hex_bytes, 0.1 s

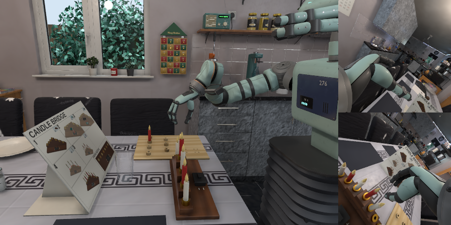R 44 215 692, -9 100 -2, -96 -9 -28, 28, tips 13 18 104, 20 59 106, 5 59 105. L 166 -40 323, -87 15 47, 48 4 88, 81, tips 13 10 103, 18 -89 104, 3 -89 105. Base. Camera 464, 0 26 97, 100 -2 0

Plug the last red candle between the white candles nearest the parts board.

6FC8267757847E8834A4D800800800800800800800800800800800800800800800000800800800800800800800800800800800800
